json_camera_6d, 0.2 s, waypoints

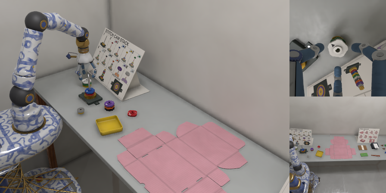R -342 -124 1793, -1 84 54, 57 -43 70, 66, tips 0 -41 147, 35 20 147, -35 21 147. Base. Camera 1719, 2 -84 -54
{"arm": {"position": [-0.342, -0.124, 1.793], "rotation": [-0.821, -0.316, 0.476, 0.571, -0.433, 0.697], "gripper": 0.066, "thumb": [0.000, -0.041, 0.147], "index": [0.035, 0.020, 0.147], "middle": [-0.035, 0.021, 0.147]}, "base": [0.000, 0.000, 0.000]}

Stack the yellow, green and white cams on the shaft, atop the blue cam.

{"arm": {"position": [-0.342, -0.111, 1.801], "rotation": [-0.820, -0.317, 0.476, 0.572, -0.434, 0.697], "gripper": 0.065, "thumb": [0.000, -0.041, 0.147], "index": [0.036, 0.020, 0.147], "middle": [-0.035, 0.020, 0.147]}, "base": [0.000, 0.000, 0.000]}
